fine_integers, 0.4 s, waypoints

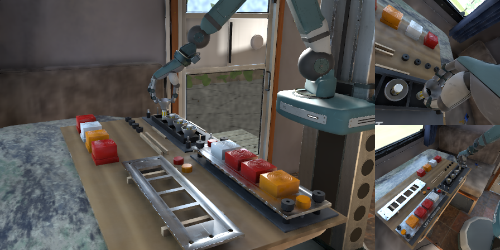R 518 -212 413, 0 0 -100, 89 -45 0, 39, tips 16 19 124, 24 74 126, 7 74 125. Base. Camera 941 862 681, -41 -86 -30, -90 43 0
51801,-21233,41312,26752,16467,42,3945,1559,1936,12418,2409,7389,12562,658,7373,12496,0,0,0

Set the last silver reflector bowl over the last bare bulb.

51956,-21187,40882,26777,16481,14,2464,1539,2491,12304,2375,7056,12523,653,7132,12426,7,0,-1
